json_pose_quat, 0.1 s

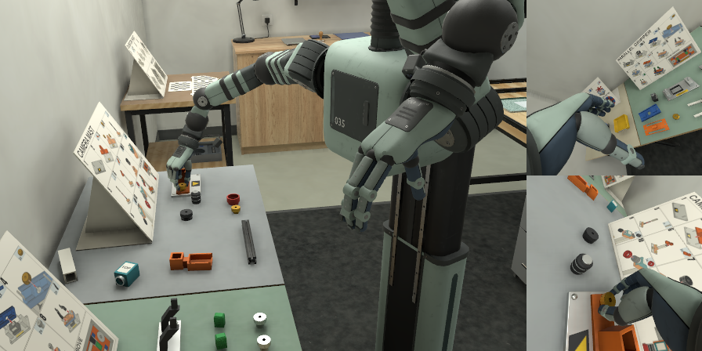R 293 -596 31, 0 0 -100, 92 39 0, 10, tips 14 24 104, 13 56 105, 5 38 58, -8 35 53. L 397 396 442, 0 0 -100, -100 0 0, 81, tips 13 10 103, 18 -89 104, 3 -89 105, -11 -90 102. Base. Camera 750 774 710, -43 -80 -42, -87 49 -3
{"right": {"position": [0.293, -0.596, 0.031], "rotation": [0.002, 0.551, 0.834, 0.001], "gripper": 0.010, "thumb": [0.014, 0.024, 0.104], "index": [0.013, 0.056, 0.105], "middle": [0.005, 0.038, 0.058], "ring": [-0.008, 0.035, 0.053]}, "left": {"position": [0.397, 0.396, 0.442], "rotation": [0.001, 0.707, -0.707, -0.001], "gripper": 0.081, "thumb": [0.013, 0.010, 0.103], "index": [0.018, -0.089, 0.104], "middle": [0.003, -0.089, 0.105], "ring": [-0.011, -0.090, 0.102]}, "base": [0.000, 0.000, 0.000]}

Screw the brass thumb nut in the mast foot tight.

{"right": {"position": [0.292, -0.596, 0.031], "gripper": 0.013, "thumb": [0.015, 0.020, 0.104], "index": [0.012, 0.059, 0.105], "middle": [0.005, 0.038, 0.057], "ring": [-0.008, 0.035, 0.052]}}
